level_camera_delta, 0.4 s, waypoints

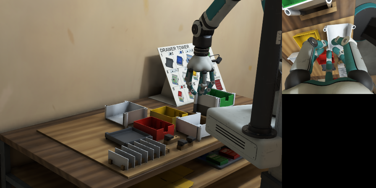R 254 474 1712, 1 100 3, -36 3 -93, 22, tips 0 -19 146, 23 -7 146, 11 15 146, -11 15 146, -23 -7 146. Base. Camera 1447, 1 28 96, 100 -5 0

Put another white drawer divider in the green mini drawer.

R419526382498524501503t500499500i497501500m501501500r499501500l503501500 B500500500
